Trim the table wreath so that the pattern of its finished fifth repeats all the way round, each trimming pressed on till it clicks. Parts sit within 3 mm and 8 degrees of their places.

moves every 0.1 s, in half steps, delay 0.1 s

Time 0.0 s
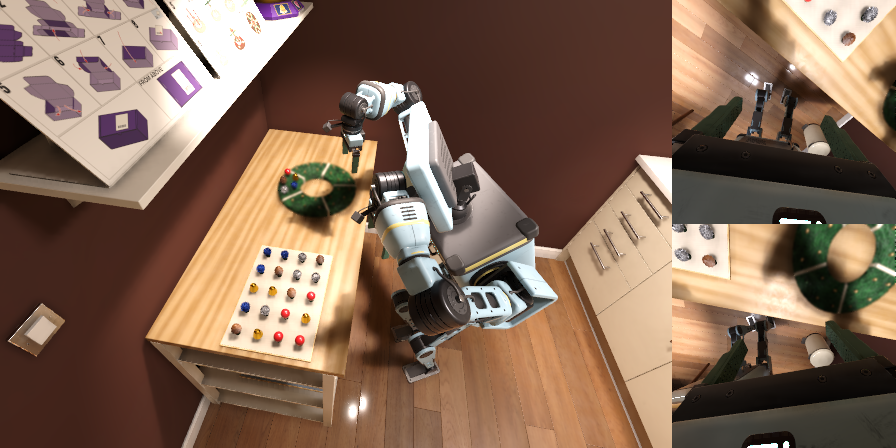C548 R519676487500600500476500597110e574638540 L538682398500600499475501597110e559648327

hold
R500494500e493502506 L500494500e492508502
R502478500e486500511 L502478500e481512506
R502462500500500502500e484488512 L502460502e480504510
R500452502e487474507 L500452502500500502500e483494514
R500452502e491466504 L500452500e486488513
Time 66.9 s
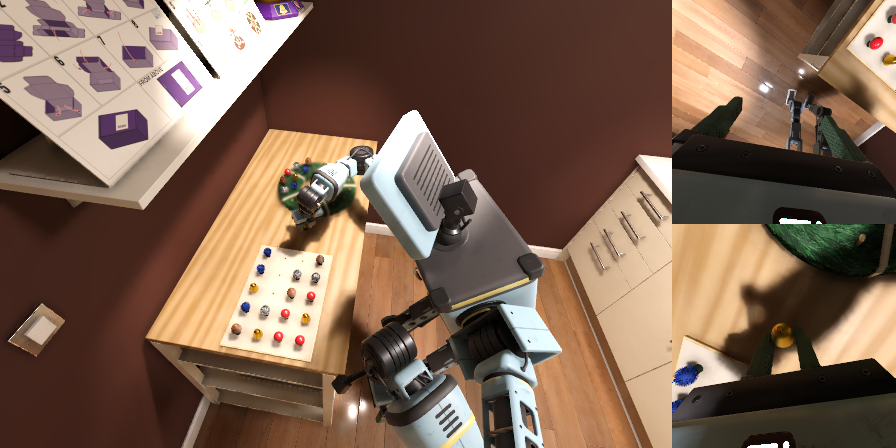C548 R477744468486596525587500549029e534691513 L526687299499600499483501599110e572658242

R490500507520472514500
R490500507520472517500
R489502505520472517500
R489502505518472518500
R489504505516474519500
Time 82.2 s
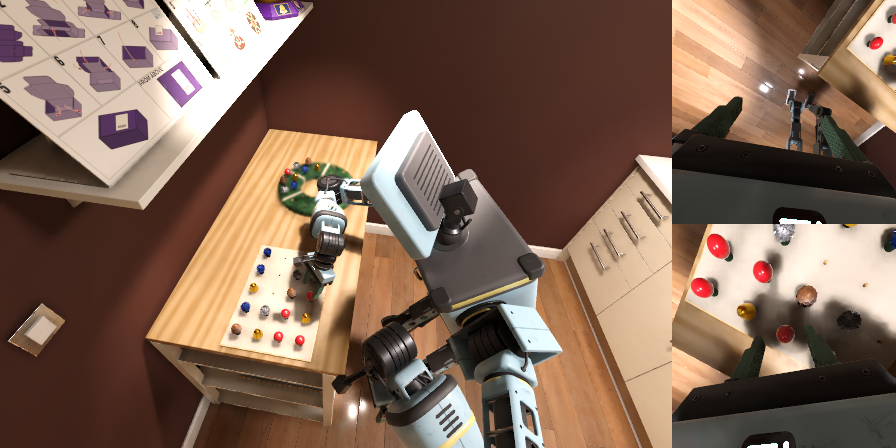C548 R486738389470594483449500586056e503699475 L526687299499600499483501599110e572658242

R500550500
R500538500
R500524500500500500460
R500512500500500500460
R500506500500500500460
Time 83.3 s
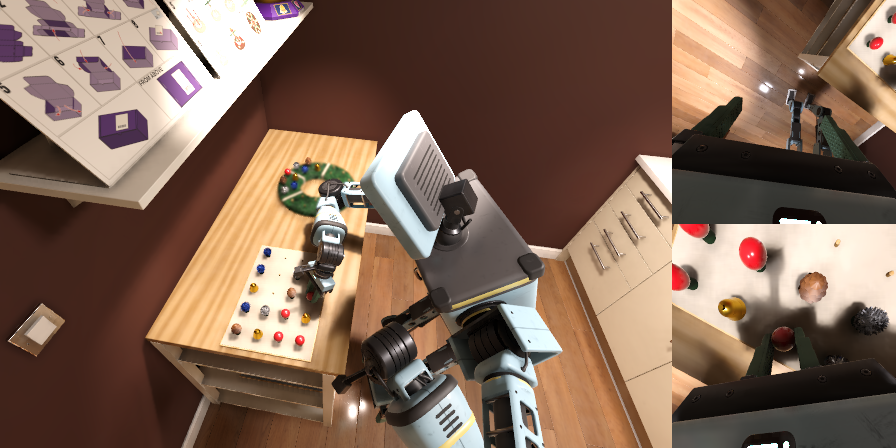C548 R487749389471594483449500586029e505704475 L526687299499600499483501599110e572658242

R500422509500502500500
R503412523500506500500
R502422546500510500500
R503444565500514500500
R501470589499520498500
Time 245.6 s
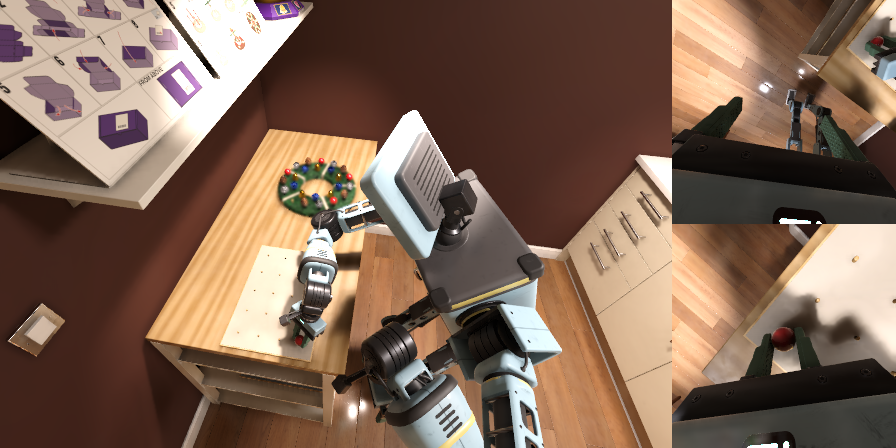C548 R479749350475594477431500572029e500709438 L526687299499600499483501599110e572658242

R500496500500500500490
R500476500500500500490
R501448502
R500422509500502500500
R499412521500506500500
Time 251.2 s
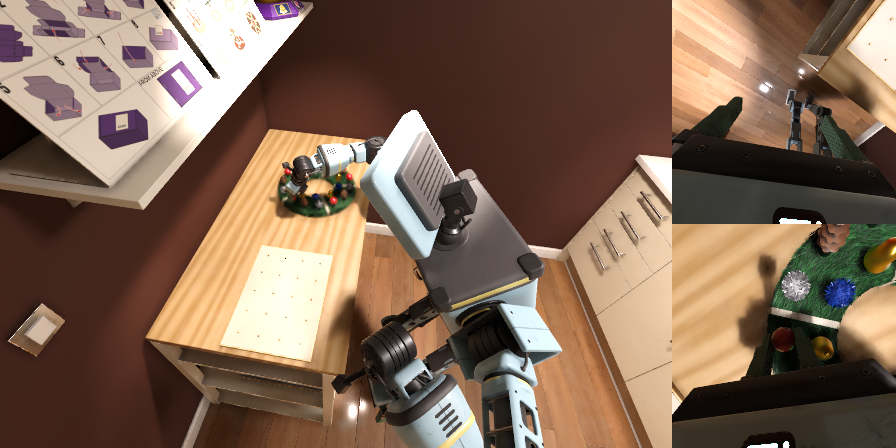C548 R460744512471594519550498587029e550684521 L526687299499600499483501599110e572658242

R499496498500500500514
hold
hold
hold
hold
hold
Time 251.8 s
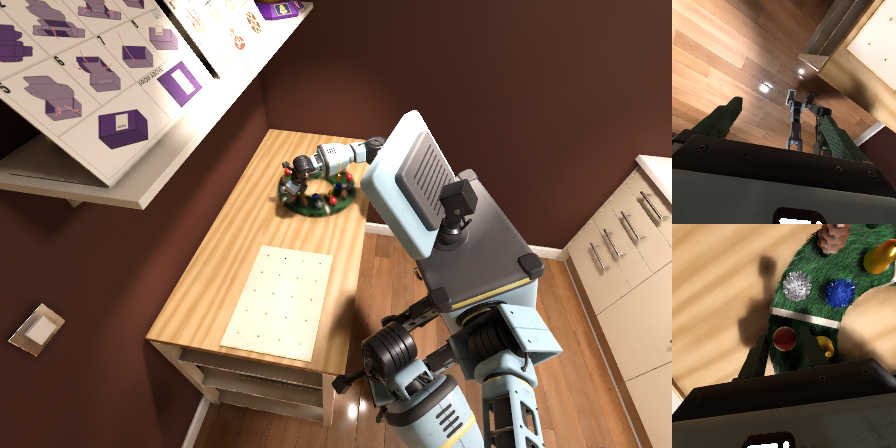C548 R460743512471594519550498587043e550684521 L526687299499600499483501599110e572658242

R500496500
R500474500
R502448499
R508424494499498498500
R515408486
R533410468498496496500
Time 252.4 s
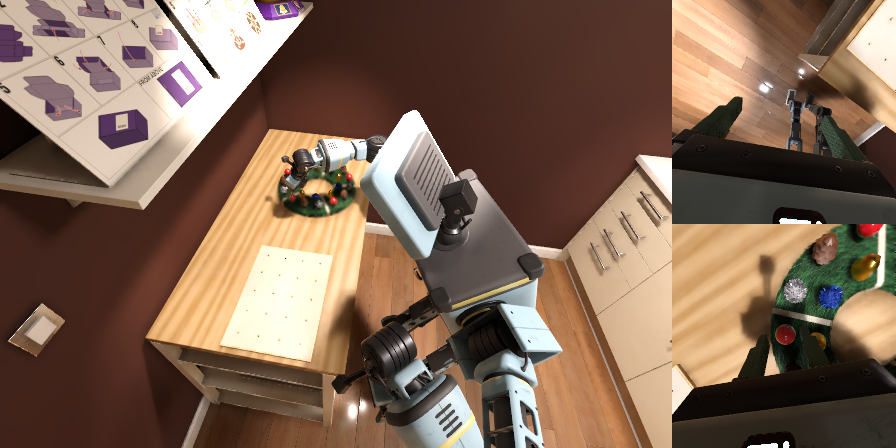C548 R460733512471594519549498587043e550682522 L526687299499600499483501599110e572658242

R550420451496494493537
R563434438496492491500
R569448428493492490500
R574462424493492490500
R577470420493492490500
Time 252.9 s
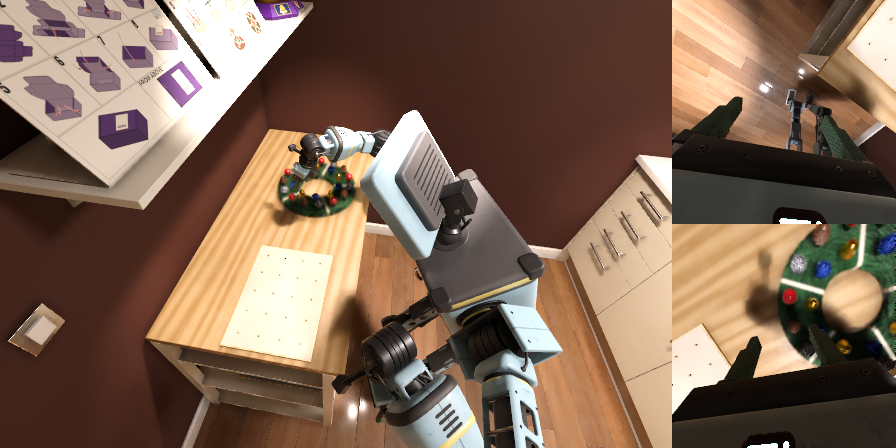C548 R474713498475596514544498590074e555677523 L526687299499600499483501599110e572658242

R576476423495492489500
R571482427493492490500
R556488441494494492500
R540494458496496493500
R522498476
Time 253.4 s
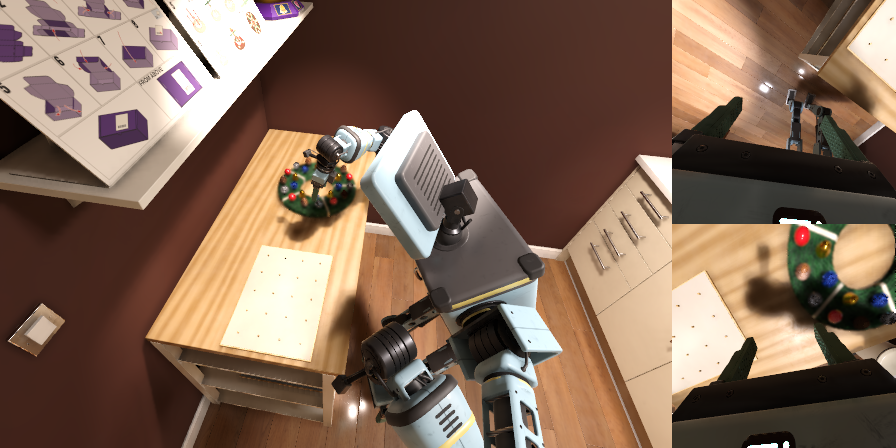C548 R492706479482598508538499592080e557675524 L527687299499600499483501599110e572658242

hold
hold
hold
hold
hold
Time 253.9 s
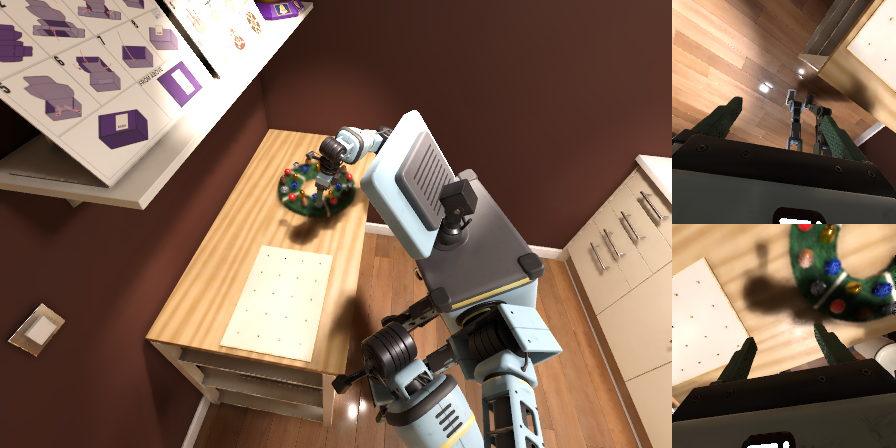C548 R495706476484598507537499593080e556675524 L526687299499600499483501599110e572658242

hold
hold
hold
hold
hold
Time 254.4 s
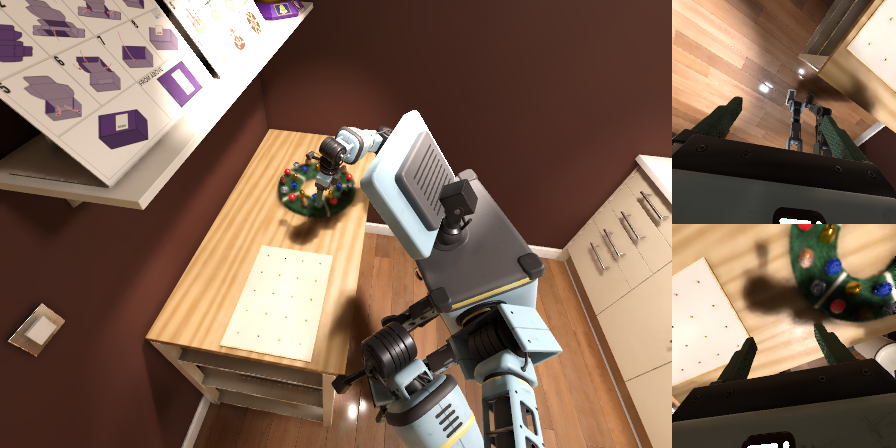C548 R495706476484598507537500593080e556675524 L526687299499600499483501599110e572658242

done
